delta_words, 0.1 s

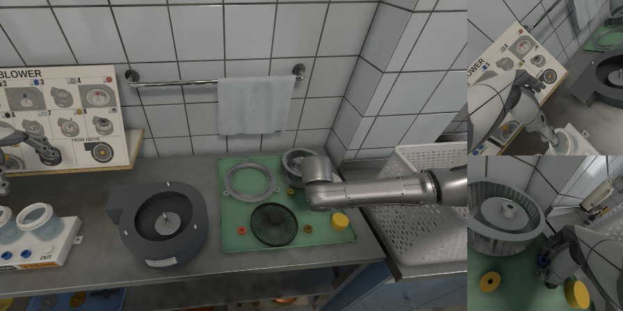R 304 640 470, 0 100 -1, 85 1 53, 30, tips 15 28 134, 25 74 135, 6 74 135, -11 43 72. L -480 385 353, 0 100 1, -26 0 -97, 104, tips 9 10 133, 25 -112 135, 6 -113 135, -11 -113 131. Base. Camera 663, 0 69 73, 100 0 0

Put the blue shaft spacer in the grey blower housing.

R right 0 tipaway 0 close 4t500503500i500497500m500497500r500500500 L right 0 B500500500
